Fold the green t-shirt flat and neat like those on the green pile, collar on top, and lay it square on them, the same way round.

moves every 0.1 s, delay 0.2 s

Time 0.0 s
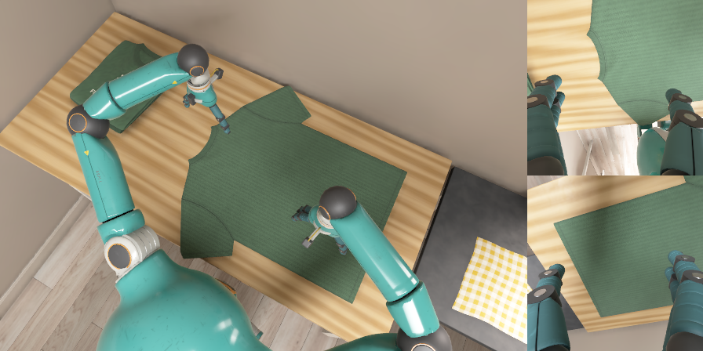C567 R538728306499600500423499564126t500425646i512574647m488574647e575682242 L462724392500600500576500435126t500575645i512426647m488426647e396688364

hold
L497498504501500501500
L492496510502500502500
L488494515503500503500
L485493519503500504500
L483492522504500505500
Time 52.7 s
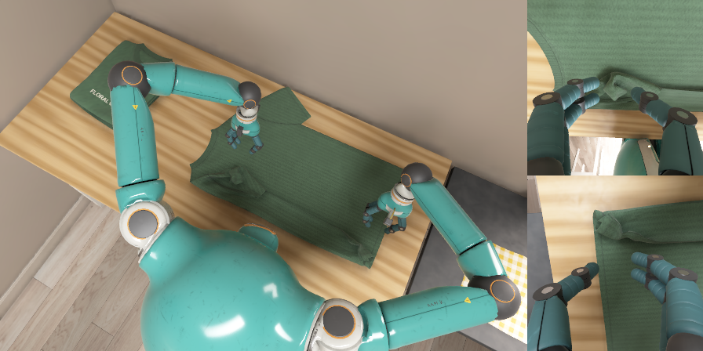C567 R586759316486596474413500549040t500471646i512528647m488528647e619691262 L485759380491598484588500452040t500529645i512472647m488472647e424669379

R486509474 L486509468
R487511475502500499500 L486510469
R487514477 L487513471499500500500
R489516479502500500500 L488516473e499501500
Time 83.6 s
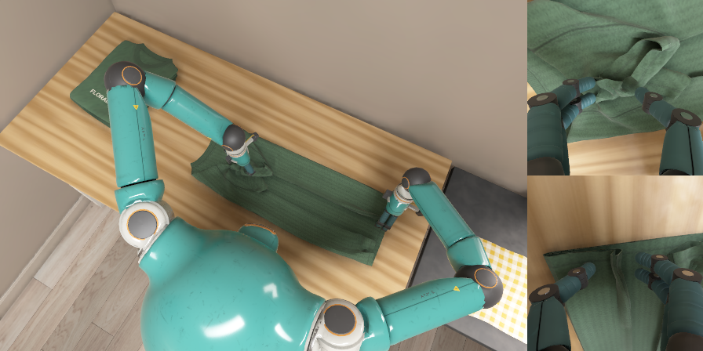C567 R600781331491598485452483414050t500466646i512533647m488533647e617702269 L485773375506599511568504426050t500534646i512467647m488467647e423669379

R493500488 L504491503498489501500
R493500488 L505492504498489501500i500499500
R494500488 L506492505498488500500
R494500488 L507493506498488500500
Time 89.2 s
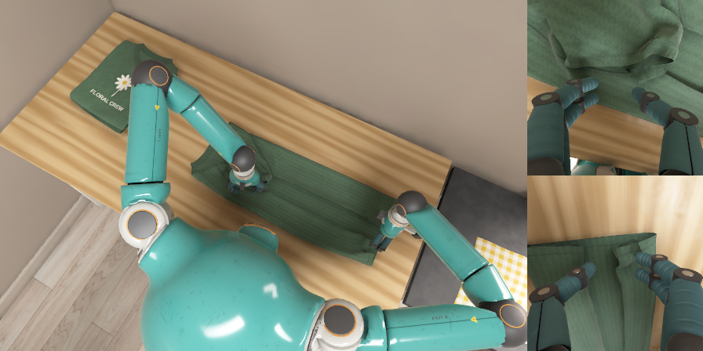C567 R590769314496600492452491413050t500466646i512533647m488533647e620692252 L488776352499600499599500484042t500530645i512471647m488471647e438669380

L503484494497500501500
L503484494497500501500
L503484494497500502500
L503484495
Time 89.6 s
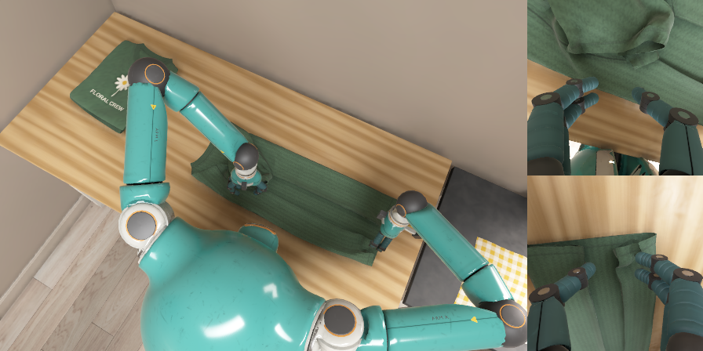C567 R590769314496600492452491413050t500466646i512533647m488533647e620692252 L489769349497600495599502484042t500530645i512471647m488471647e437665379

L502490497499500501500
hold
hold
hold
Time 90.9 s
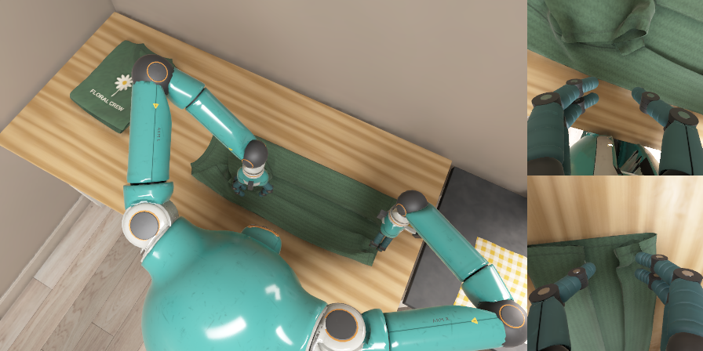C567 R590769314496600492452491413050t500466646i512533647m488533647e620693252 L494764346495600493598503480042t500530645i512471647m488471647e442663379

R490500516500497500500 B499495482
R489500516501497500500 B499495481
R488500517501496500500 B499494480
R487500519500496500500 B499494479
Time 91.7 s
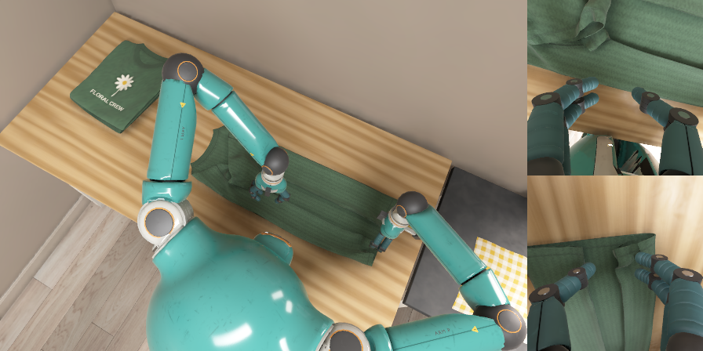C567 R591769314495600492451491413050t500466646i512533647m488533647e621698250 L508764341494600493595503469042t500530645i512471647m488471647e460663379

R485500521500496500500 B499493476
R486500521500496500500 B499493476
R486501521500495500500 B499493476
R486500521501495499500 B499493476
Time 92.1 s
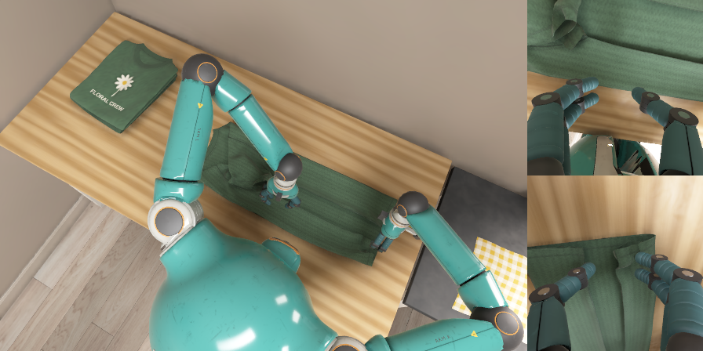C567 R591769313495600492451490413050t500466646i512533647m488533647e619699249 L516764337494600494593503462042t500530645i512471647m488471647e471663379

R487500520501496500500 B499494477
R487500519500496500500 B499494479
R488500518500496500500 B500494480
R488500517500496500500 B500494480
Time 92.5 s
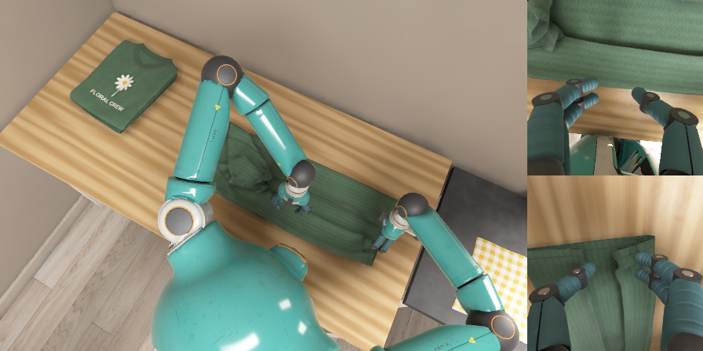C567 R591769313496600492451491413050t500466646i512533647m488533647e618701248 L523764333493600494590503456042t500530645i512471647m488471647e481663377

R490500516500497500500 B499495481
R490500515500497500500 B499495483
R490499514500497500500 B500495485
R492500512500497500500e495497513 B500496487
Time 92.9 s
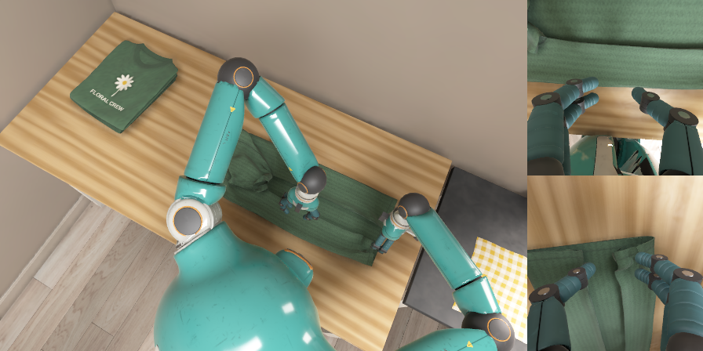C567 R591769313496600492450491414050t500466646i512533647m488533647e616702247 L529764329493600495587503451042t500530645i512471647m488471647e489663376

R495501510 Le500497499 B500497489
R495500509500498500500 B499497490
R495499507 B499498492
R497500504 B500498495
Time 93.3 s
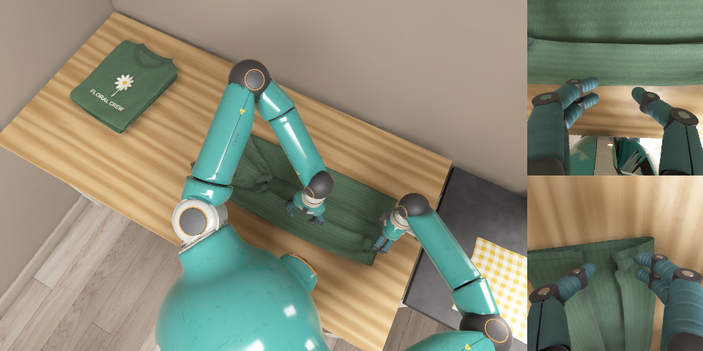C567 R592769313495600492450491414050t500466646i512533647m488533647e615701246 L532764326493600495585503448042t500530645i512471647m488471647e495662374

R498500503 B500499497
hold
hold
L500500501i500499500
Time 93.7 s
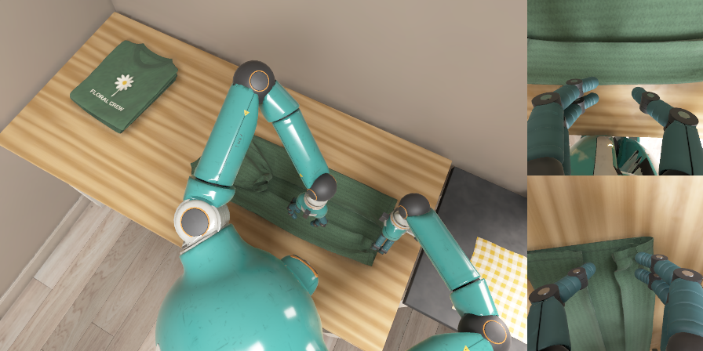C567 R592769312495600492450491414050t500466646i512533647m488533647e614701246 L533764325493600495585503447042t500530645i512471647m488471647e496662374

R499500499500504500500 L505500505
R498500498500507500500 L509499509t500501500
R498499497500509499500 L512498512
R497499497500511499500t500499500i500501500m500501500 L514498513501500499500i500499500m500499500
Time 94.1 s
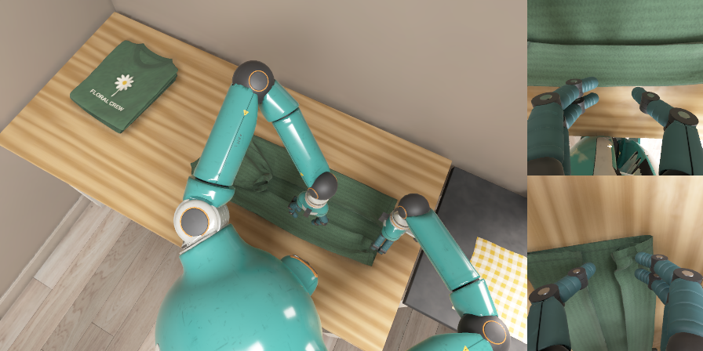C567 R591769312495600492445491417050t500466646i512533647m488533647e614701245 L535764327493600495585503447042t500530645i512471647m488471647e496663374

R497499496501513499500 L516499515t500501500
R496499496501513499500 L518499516t500502500i500499500m500498500
R496499496500514499500t500499500 L520499517500499499500i500499500
R496499496500515499500t500499500i500501500m500501500 L521499517i500498500m500498500
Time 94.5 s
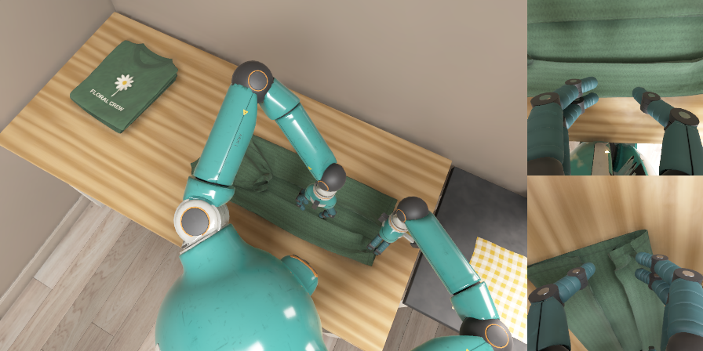C567 R590768310496600494431492428051t500465646i512534647m488534647e615701243 L542763334494600496585503447044t500531645i512470647m488470647e496664375

R496499495500516499500 L523499518501500499500t500501500e507502498
R496499495501517499500t500499500i500501500m500501500 L525499518501500499500t500502500i500498500m500498500e509502497
R495499495501518499500 L526499518e511505497
R495499495500518499500t500499500i500501500m500501500 L527500517501499499500i500498500m500498500
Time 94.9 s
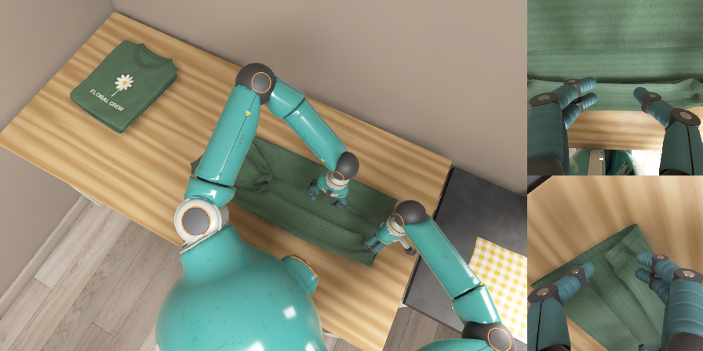C567 R588768308496600495416494446052t500465646i512534647m488534647e616701242 L552763341495600496585502448048t500533645i512468647m488468647e498666375

R495499495500519499500t500499500 L529501517
R495499495501519499500t500499500i500502500m500502500e502496496 L530501515501500499500t500502500i500498500m500498500
R494500495501519499500t500499500i500501500m500501500e501496496 L531502513501500499500
R494500495500519499500t500499500i500501500m500501500 L532503511t500502500i500498500m500498500
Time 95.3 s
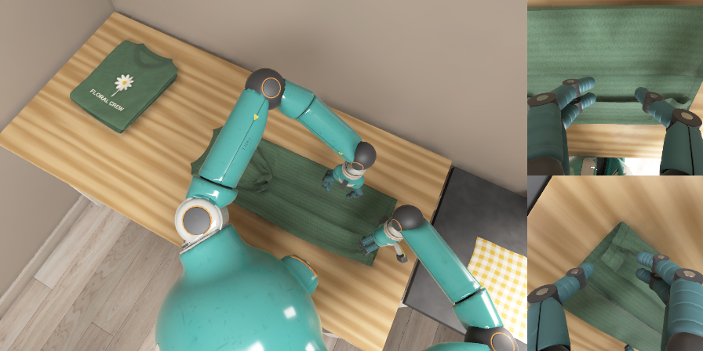C567 R586768306496600497404496472054t500464646i512535647m488535647e616700240 L565763348496600497586502448051t500534645i512467647m488467647e505670373

R495500495500519499500t500499500i500501500m500501500 L532503509501499498500
R494503495500518499500t500499500 L531506507t500502500i500498500m500498500
R494502497501517499500t500499500i500501500m500501500 L532505503t500501500
R495502497501517499500t500499500i500501500m500501500 L531506500501500499500t500502500
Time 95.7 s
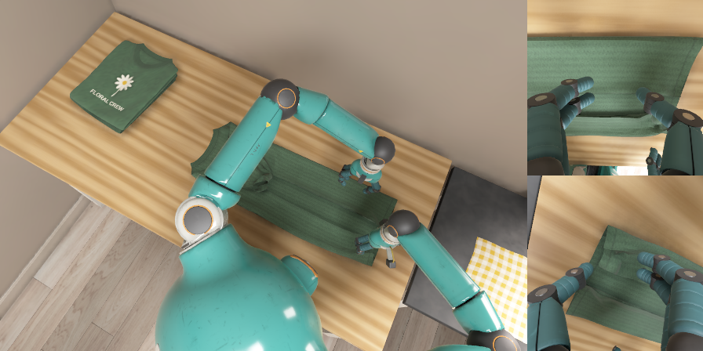C567 R583768304497600498400497500056t500463646i512536647m488536647e617700239 L578765352497600498586501449054t500536645i512465647m488465647e513675369

R495503497501517499500 L529507498i500499500
R495503498500516499500t500499500i500501500m500501500 L527506496501500498500i500499500m500498500
R496504499500515500500 L524507494
R496504500500514500500 L522507493501499499500t500501500i500498500
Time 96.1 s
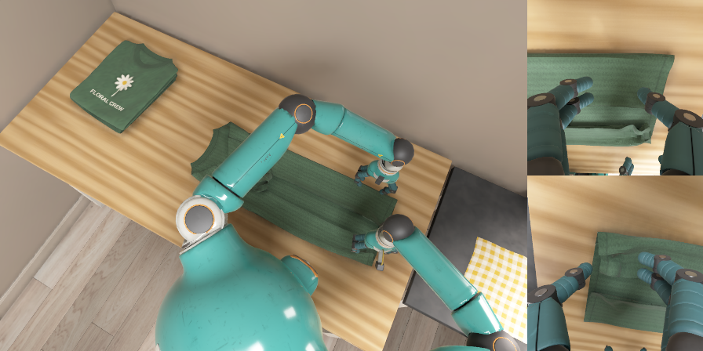C567 R581769303499600499403499525057t500462646i512537647m488537647e617701238 L591767351498600498586500449057t500538645i512464647m488464647e523681363

R497504500500512499500e500499503 L520507491
R498504501500511499500t500499500i500501500m500501500 L518506491501500499500t500501500m500499500
R498503501501510499500 L515506492501500499500
R498502501501509499500 L513504493
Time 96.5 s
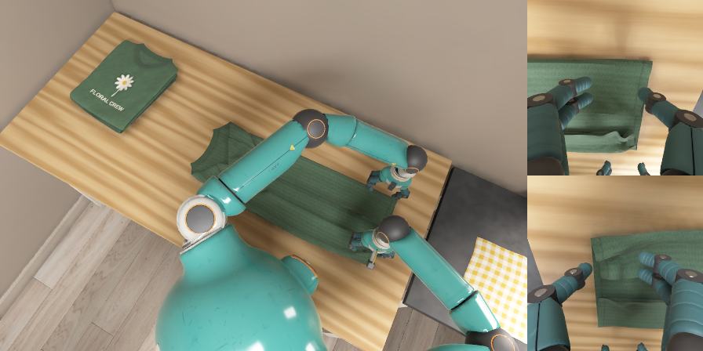C567 R580771303499600499410500543058t500462645i512537647m488537647e617701239 L600771347499600499586500450059t500538645i512463647m488463647e530687357

R499502500500505500500 L507503495
hold
hold
hold
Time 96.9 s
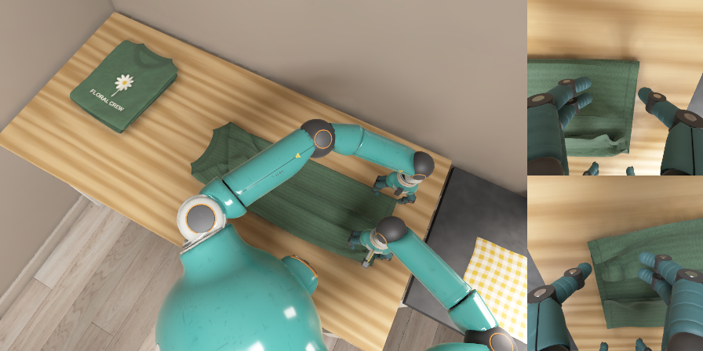C567 R579772303500600500414500550059t500461645i512537647m488537647e616702240 L603772345500600500586500450059t500539645i512462647m488462647e533689353

R500503500 L500503500
R500506501 L500506500
R499509501 L499509500
R499510501 L499510501
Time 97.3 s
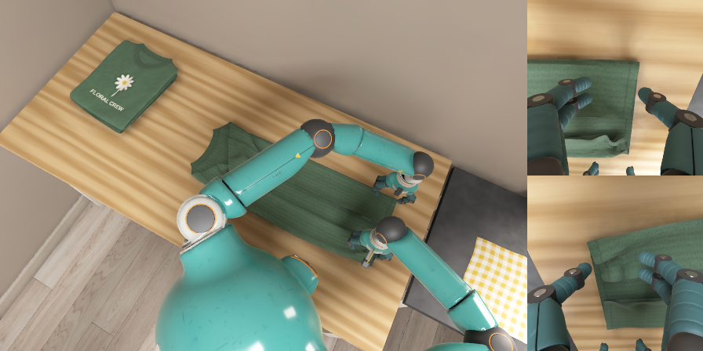C567 R579773303500600500413500550059t500461645i512537647m488537647e616703240 L603773345500600500586500450059t500539645i512462647m488462647e533690353

R500511500 L499512500
R500511500 L500512500
R500512500 L500512500
R500512501 L499512500
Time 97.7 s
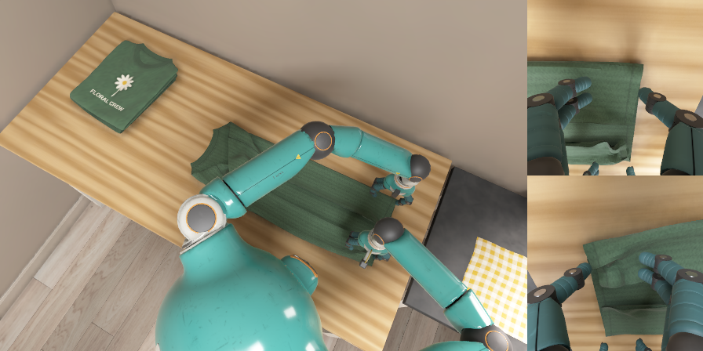C567 R579777304500600500413500550059t500461645i512537647m488537647e616706240 L603778345500600500586500450059t500539645i512462647m488462647e533693353

R500512501 L499512501
R499511501 L499511501
R500509500 L500509500
R500507500 L500507500
